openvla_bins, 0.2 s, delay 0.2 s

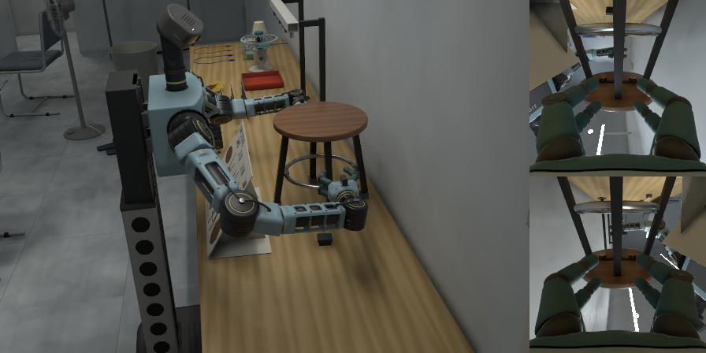R 206 1 1759, -12 -44 89, -99 10 -8, 49, tips 19 -33 131, 19 32 131, -19 33 131, -19 -32 131. L 152 -200 2154, 12 45 -88, 99 -11 8, 49, tips 18 33 131, 19 -32 131, -19 -32 130, -19 33 131. Base. Camera 1025, -5 -89 -46

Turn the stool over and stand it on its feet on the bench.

done
